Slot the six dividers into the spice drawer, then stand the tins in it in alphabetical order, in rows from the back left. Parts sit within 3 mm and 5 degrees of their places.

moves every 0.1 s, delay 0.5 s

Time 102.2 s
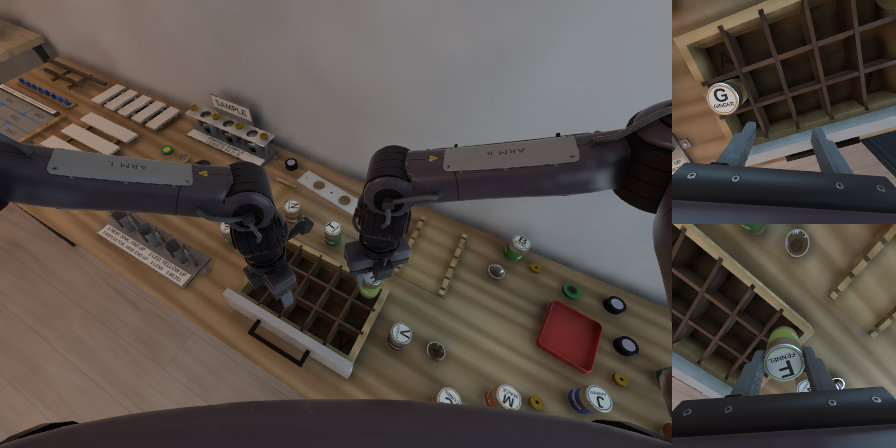C555 R521654320500600500597500526044e585553304 L472657316500600500560500420066e409552299 E500555

R500502499
hold
hold
hold
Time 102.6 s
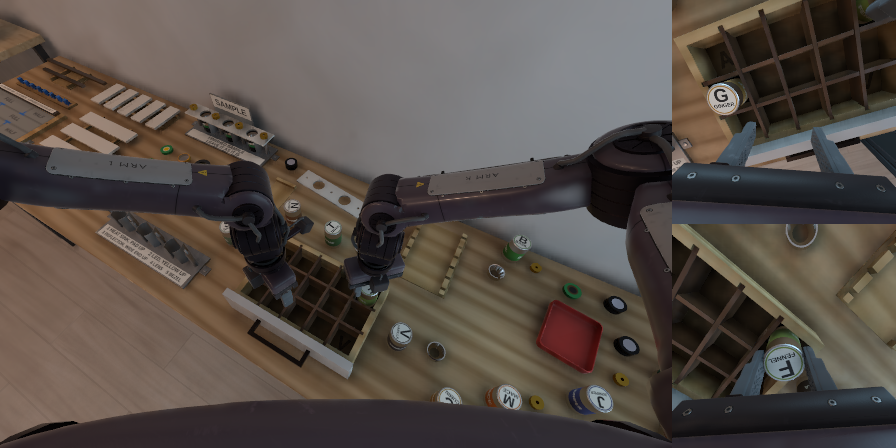C555 R521669320500600500597500526044e582560304 L472656316500600500560500420066e409551299 E500555

hold
R500487499 L505499495500499500500
R503475499501500500511 L511499491
R515469499500502500500 L516499488500499500500
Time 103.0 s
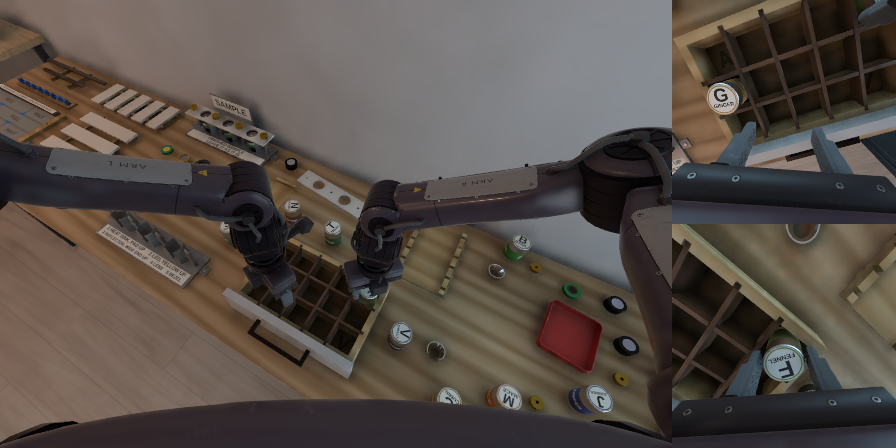C555 R521671320500600500597500526054e581562304 L472656316500600500560500420066e409551299 E500555

R529470499500505500500 L520499486500498500500
R542479500500508500500 L524499483
R550490501500509500500 L526499481500499500500
R553496501500509500500e538492476 L527499480500498500500
